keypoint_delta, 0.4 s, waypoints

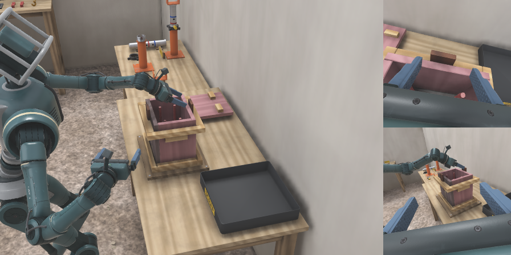R -235 827 1086, 18 7 98, 98 -10 -17, 110. L -50 936 1623, 81 55 20, 25 0 -97, 85. Base. Camera 1241, 0 56 83, 100 0 0

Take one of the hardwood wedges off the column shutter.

R500500500 L533531517498499514505499485 B500500500
